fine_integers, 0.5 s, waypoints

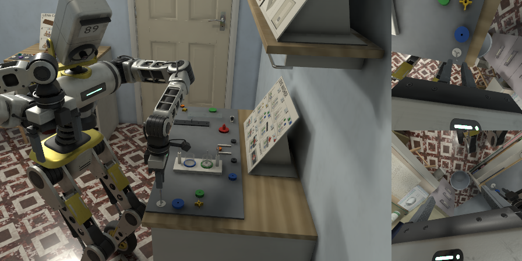R 278 -292 1080, 0 0 -100, 0 100 0, 110. L 427 -66 866, 0 0 -100, 41 -91 0, 22. Base. Camera 922 -747 1539, -41 76 -50, 87 49 2
27779,-29218,107969,28,31412,-13,11000,42664,-6600,86550,-30710,-6534,-11,2190,0,0,0

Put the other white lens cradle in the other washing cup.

27771,-29230,107966,29,31411,-2,11000,42554,-6597,82251,-30731,-6529,-25,2190,-1,-8,-6
